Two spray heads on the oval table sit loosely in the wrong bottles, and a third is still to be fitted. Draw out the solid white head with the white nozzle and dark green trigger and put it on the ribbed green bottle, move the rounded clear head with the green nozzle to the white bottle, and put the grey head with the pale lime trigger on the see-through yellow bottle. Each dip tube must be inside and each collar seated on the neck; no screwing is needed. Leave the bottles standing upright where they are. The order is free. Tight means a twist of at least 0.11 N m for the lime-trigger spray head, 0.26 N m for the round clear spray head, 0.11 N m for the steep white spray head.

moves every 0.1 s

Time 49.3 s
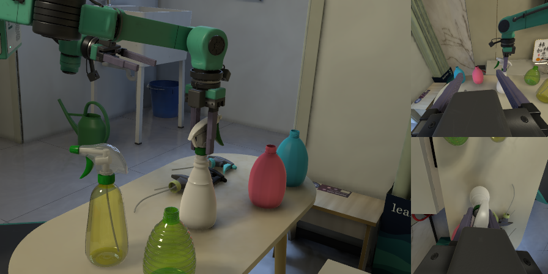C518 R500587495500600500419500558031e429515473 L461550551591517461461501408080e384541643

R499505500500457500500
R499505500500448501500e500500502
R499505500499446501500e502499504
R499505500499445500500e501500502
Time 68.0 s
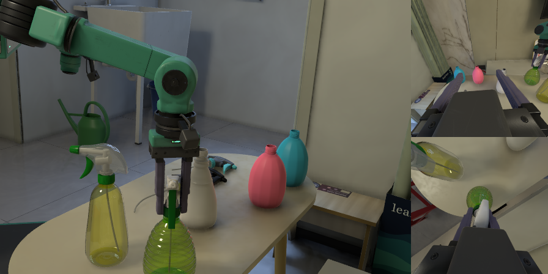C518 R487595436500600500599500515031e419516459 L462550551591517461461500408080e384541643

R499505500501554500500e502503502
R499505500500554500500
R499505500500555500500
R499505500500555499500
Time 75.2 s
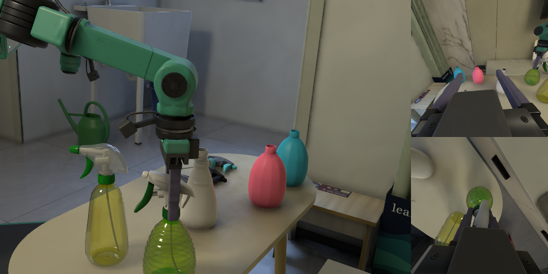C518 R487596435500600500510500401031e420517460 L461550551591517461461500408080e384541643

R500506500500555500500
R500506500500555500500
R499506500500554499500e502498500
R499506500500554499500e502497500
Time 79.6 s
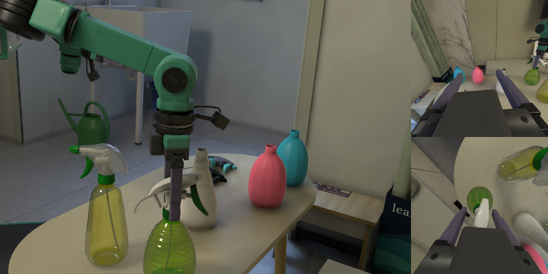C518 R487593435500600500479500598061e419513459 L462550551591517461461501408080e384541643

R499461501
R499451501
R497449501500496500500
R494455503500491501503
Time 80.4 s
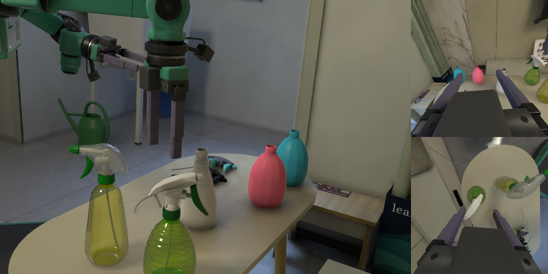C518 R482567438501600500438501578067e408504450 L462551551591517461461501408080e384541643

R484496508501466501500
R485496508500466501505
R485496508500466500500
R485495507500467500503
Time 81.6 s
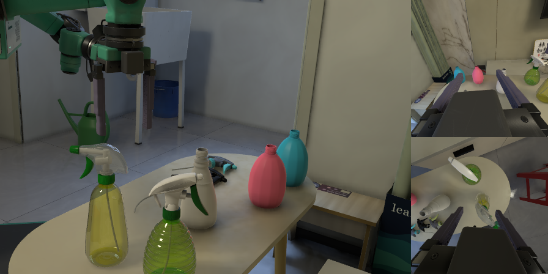C518 R464562447501600500421501438078e390512441 L462550551591517461461501408080e384541643

R486496507500467501500
R486496508500467500500e490507499
R486496507500468500500e492508499
R487496506500471500500e494506499
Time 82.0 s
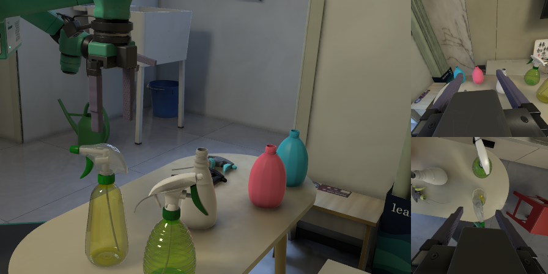C518 R458561450500600500460500408078e386515440 L462550551591517461461501408080e384541643

R490497506500476500500e494504499
R491497505500481501500
R494497503500487501500
R496498502500492500500
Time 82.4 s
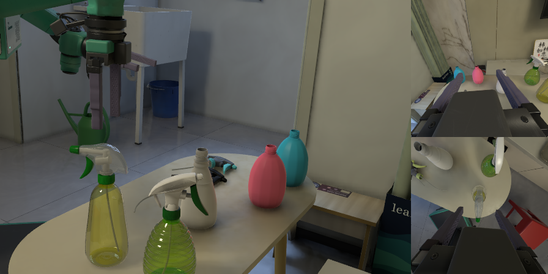C518 R455560452500600500485500401078e383516440 L462550551591517461461500408080e384541643

hold
hold
hold
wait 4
R499507501
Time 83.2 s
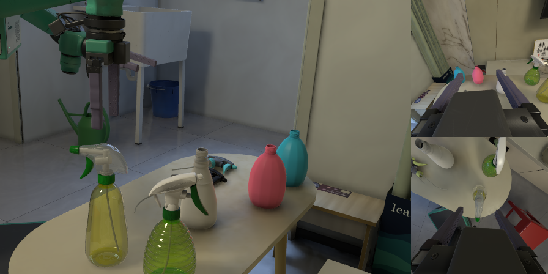C518 R455560452500600500486500401078e383516440 L462550551591517461461501408080e384541643

R499517501
R499527501
R499535501
R499537500
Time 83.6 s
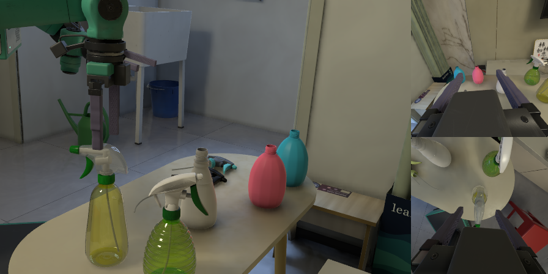C518 R455572452500600500486500401078e382517440 L462550551591517461461501408080e384541643

R499535500
R499529501e501503501
R499522501
R499516501
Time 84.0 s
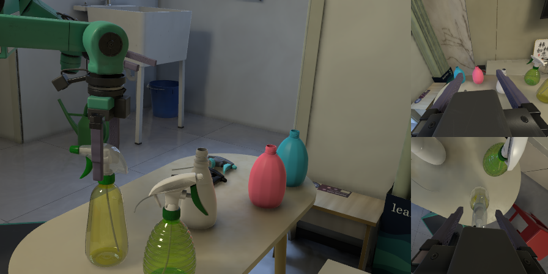C518 R455585452500600500486500401078e382517440 L462550551591517461461501408080e384541643

R499512500
hold
R499500501
hold
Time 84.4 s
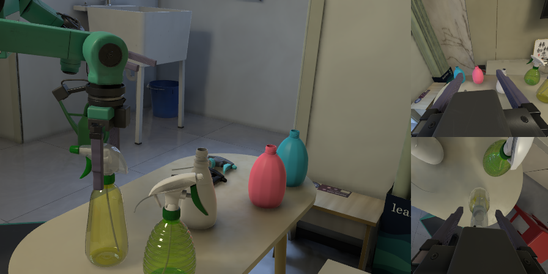C518 R455589452500600500486500401078e382517440 L462550551591517461461501408080e384541643

R499499500500500500460
R499499500500500500460
R499499501500500500460
R499499501500500500461
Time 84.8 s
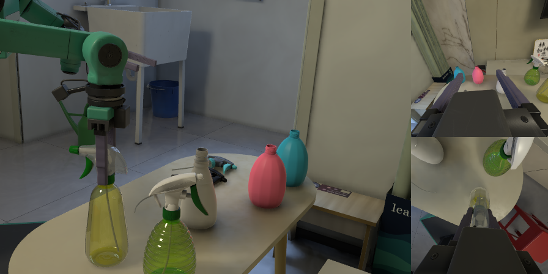C518 R455589452500600500486500401031e382517440 L462550551591517461461501408080e384541643

hold
hold
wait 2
R500489502500498500500 L497505491499502500500
R501479506500496500500 L494512479499504500500
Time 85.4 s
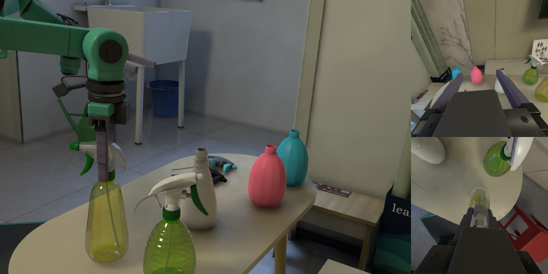C518 R455586453500600500488500401031e382517440 L461552548590517459459500409080e384542642

R503473517500490500500 L492520467500507500500
R505471528500483500500 L490525458500509500500e512515478
R507476538500479500500 L489527454500510500500e513515475
R508484544500477500500 L488528453500511500500e510515473
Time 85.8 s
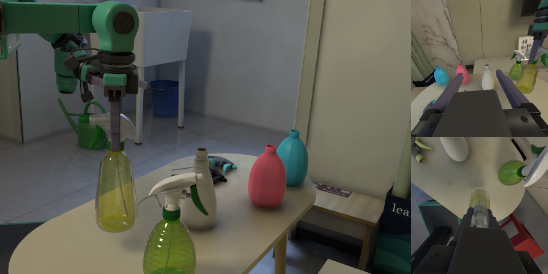C518 R458575466500600500515500401031e387515441 L457563529584517448447500415080e388549632

R509492547500477500500 L488529453500511500500e508514471
R509497546501479500500 L488528453500511500500e507513470
R507499541501482499500 L488526456500510500500e505511471
R506500534501485499500 L489523462500509501500
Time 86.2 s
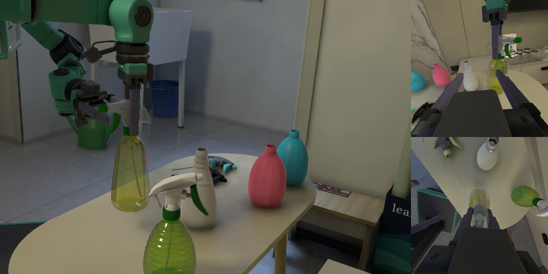C518 R462574485500600500544500410031e398509444 L452576509575517436435500424080e391555619

R504500524501489500500 L492517472500507501500
R502499515500493500500 L495511483500504500500
R500498508 L497504492500502500500
L498500498
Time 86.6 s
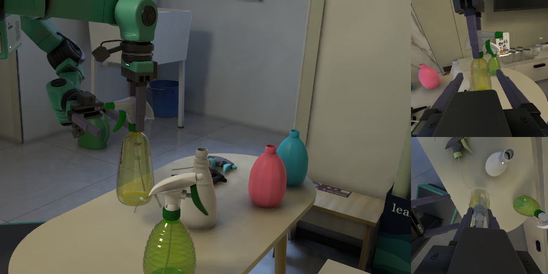C518 R463574490500600500552500414031e403506447 L450580502571517432431500427080e391557612

R499499500
hold
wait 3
L499499502
hold
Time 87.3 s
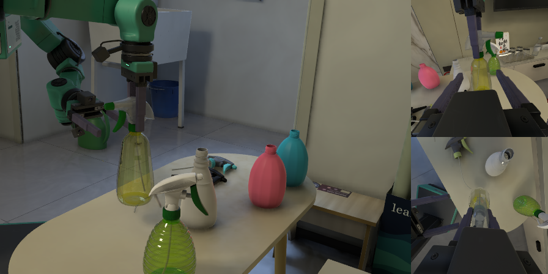C518 R463574490500600500552500414031e403506447 L450580503571517432431500428080e391557613

hold
hold
L507501493
L515503485
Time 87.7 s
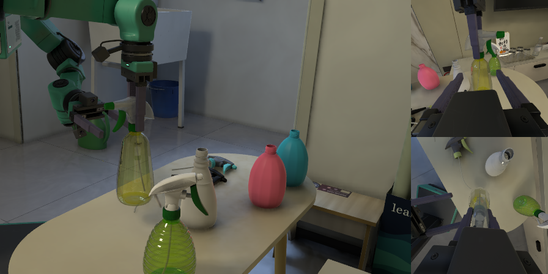C518 R463574490500600500551500414031e403506447 L453580501571517432431500428080e392557611

L521505479e510497474
L525506476501500500500
L523505478
L519504482
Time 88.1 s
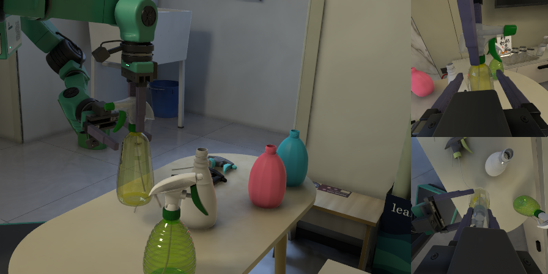C518 R463574490500600500551500414031e403507447 L463583490571517432431500428080e395556598

L514503487
L510501490
L505500495
hold
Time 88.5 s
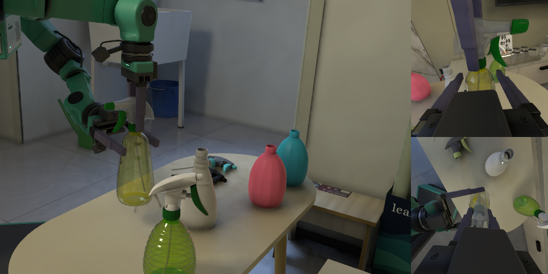C518 R463574490500600500551500414031e403507447 L467584487571518432431500428080e396554591

hold
L499499501500501500494
hold
hold
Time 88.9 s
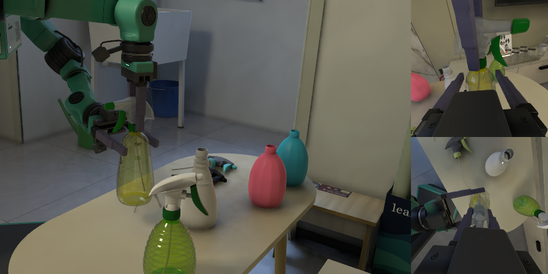C518 R463574490500600500551500414031e403507447 L467584487571518431430500428074e396554591

L499499500500500500494
hold
L499499501500500500494
hold
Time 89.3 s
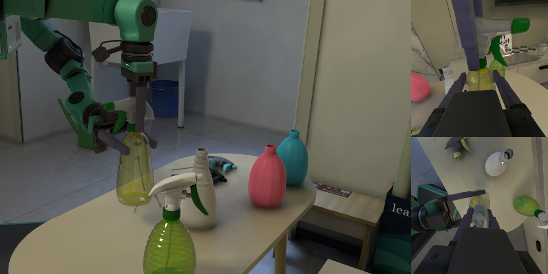C518 R463574490500600500551500414031e403507447 L467584487571518432430500428063e396554591

L499498501500500500494
hold
L499499501500500499494
L499499501
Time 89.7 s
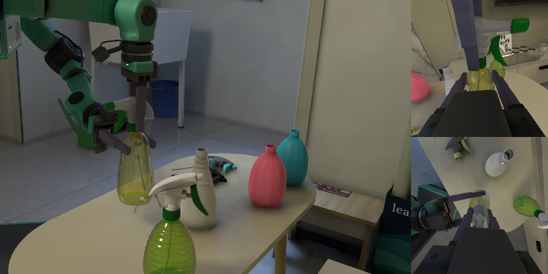C518 R463574490500600500552500414031e403507447 L467584487571518431430500428059e396554591

hold
L499498500500499500494
L499498500500499500494
hold
L499499501500500500504
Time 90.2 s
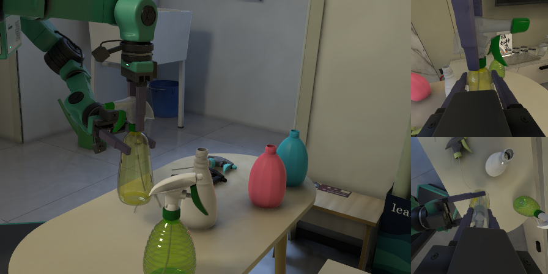C518 R463574490500600500552500414031e403507447 L467584487571518432431500428056e396554591

R499499501500500500500
hold
hold
R499499500500493500500
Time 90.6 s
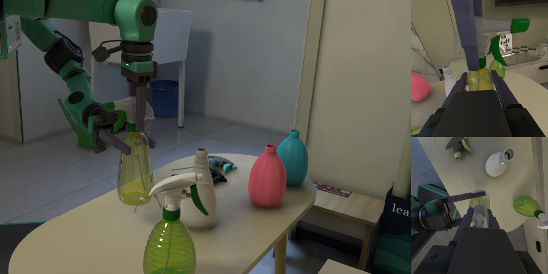C518 R463574490500600500553500415031e403507447 L467584487571518432431500428056e396554591

R499499500500485500500
R499499501500480500500
R499498501500478500500
R499498501500475500500
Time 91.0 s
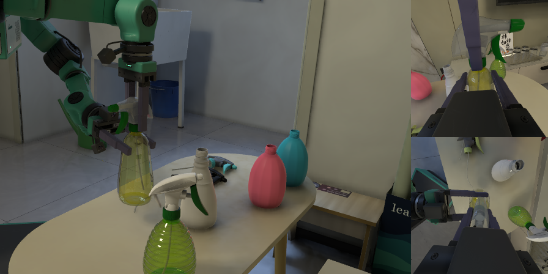C518 R463574490500600500575500434031e403507447 L467585487572518433432500427056e396554591

R499498501500472500500
R499498500500469500500
R499498500500467500500
R499499500500465500500
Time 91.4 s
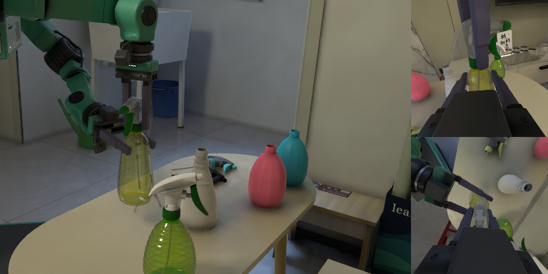C518 R463574490500600500597500476031e403507447 L467585487571518432431500428056e396554591

R499499501500463500500e502497502
R499499501500464500500 L498498501500500499504
R499498500500468500500
R499499500499480500500 L498498500
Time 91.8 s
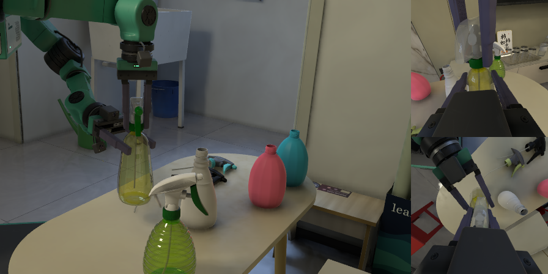C518 R463574490500600501597500525031e403507447 L467584487571518432431500428056e396554591

R499499500
hold
R499499500500500500500
hold
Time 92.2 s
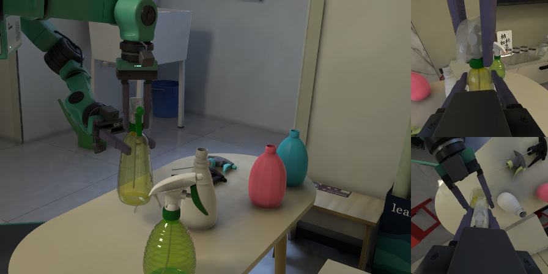C518 R463574490500600501596500528031e403507447 L467584487571518432431500428056e396554591

hold
R499499501 L499498501500500499524
hold
hold
L499499501
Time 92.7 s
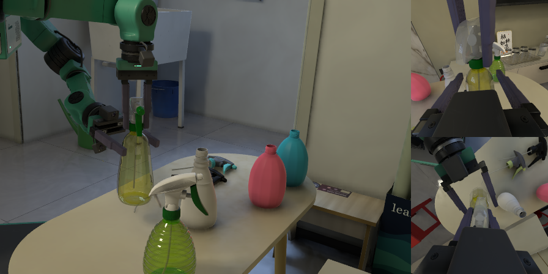C518 R463574490500600500596500528031e403507447 L467584487571518432431500428080e396554591

L498499502
L491497508
L483495516
L474492526e495506535
